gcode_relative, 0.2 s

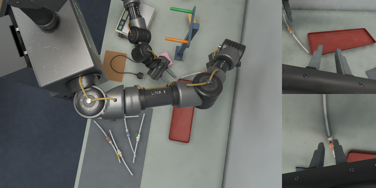R 626 -264 54, -4 1 -100, -20 -98 0, 22. L 410 -248 103, 47 -73 -50, -84 -55 0, 30. Base. Camera 196 -361 1175, 4 9 -99, 93 -37 1

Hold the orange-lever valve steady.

T1 G91 G1 X0.7 Y-1.7 Z-4.2
